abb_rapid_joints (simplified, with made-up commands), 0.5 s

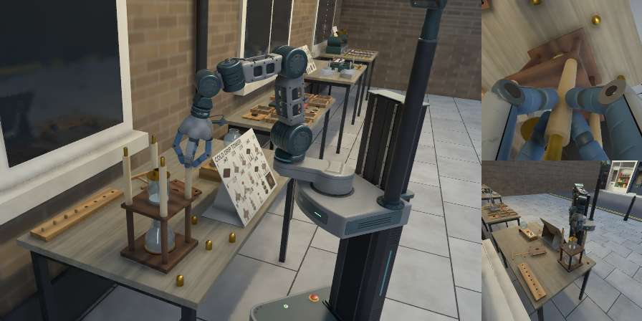R joints 42 -51 3 106 17 62 -68, 554 -113 334, 17 -11 -98, 48 88 -2, 18, tips 0 -18 156, 19 0 157, 0 19 157, -18 0 157. Torso joints 593. Base. Camera 895 1017 835, -39 -84 -39, -92 40 6
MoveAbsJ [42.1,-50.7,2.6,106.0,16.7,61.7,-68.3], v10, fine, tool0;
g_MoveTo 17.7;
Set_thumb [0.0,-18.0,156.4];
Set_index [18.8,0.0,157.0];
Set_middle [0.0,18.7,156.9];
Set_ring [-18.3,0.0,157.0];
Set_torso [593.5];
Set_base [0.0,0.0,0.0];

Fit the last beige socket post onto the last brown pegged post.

MoveAbsJ [42.1,-50.7,2.6,106.1,16.6,61.6,-68.2], v10, fine, tool0;
g_MoveTo 31.3;
Set_thumb [0.0,-24.7,157.1];
Set_index [25.4,0.0,157.0];
Set_middle [0.0,25.2,157.2];
Set_ring [-25.7,0.0,157.4];
